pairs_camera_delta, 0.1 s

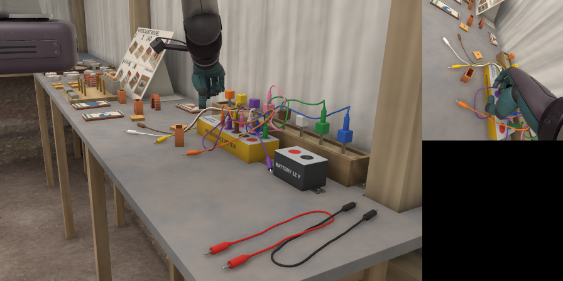R -18 -81 1014, 6 94 35, 3 -35 94, 10, tips 18 29 107, 18 65 108, 6 43 74, -10 40 66, -21 39 60. Base. Camera 352, 1 -95 -31

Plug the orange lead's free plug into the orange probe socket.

position x=-4 y=+34 z=-7 rotation rx=-1.0 ry=-2.9 rz=+9.1 grip=+1 thumb thumb_x=+0 thumb_y=-1 thumb_z=+0 index index_x=+0 index_y=+0 index_z=+0 middle middle_x=+0 middle_y=+0 middle_z=-1 ring ring_x=+0 ring_y=+0 ring_z=+0 little little_x=+0 little_y=+0 little_z=+0
